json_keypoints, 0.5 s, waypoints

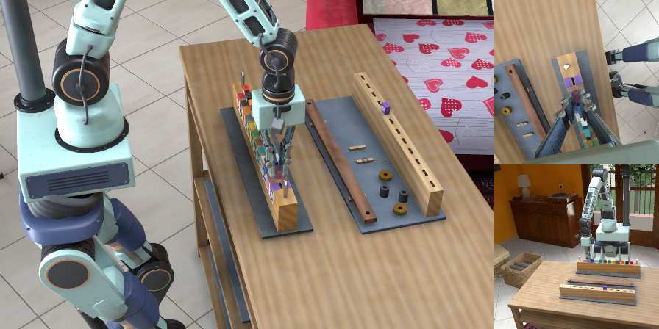R 394 -105 112, 1 0 -100, -100 1 -1, 11. Base. Camera 57 -1341 1169, 17 76 -63, 97 -23 -1
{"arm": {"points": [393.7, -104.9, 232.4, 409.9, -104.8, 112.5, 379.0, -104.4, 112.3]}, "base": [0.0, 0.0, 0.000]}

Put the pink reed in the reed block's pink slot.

{"arm": {"points": [393.9, -105.1, 231.4, 420.1, -105.0, 111.6, 369.1, -104.3, 111.3]}}
